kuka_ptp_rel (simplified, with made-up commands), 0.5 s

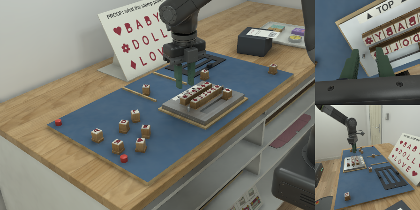R joints -13 30 97 -1 53 36, 492 30 105, -1 -1 -100, -39 -92 1, 28. Torso joints 459. Camera -111 864 604, 57 -67 -48, -77 -63 -4

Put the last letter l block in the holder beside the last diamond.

PTP_REL {A1 -7.87, A2 7.47, A3 -11.99, A4 0.32, A5 4.46, A6 -44.72}
GRIP(27.3)
